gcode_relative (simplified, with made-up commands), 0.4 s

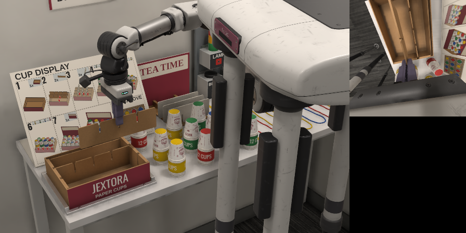R 420 377 188, 0 0 -100, 96 29 0, 2. Base. Camera -855 524 869, 86 -21 -47, -25 -97 -1

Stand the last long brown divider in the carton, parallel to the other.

G91 G1 X-32.8 Y48.2 Z-29.4 A-0.1 B0.4 C0.0 S3.6
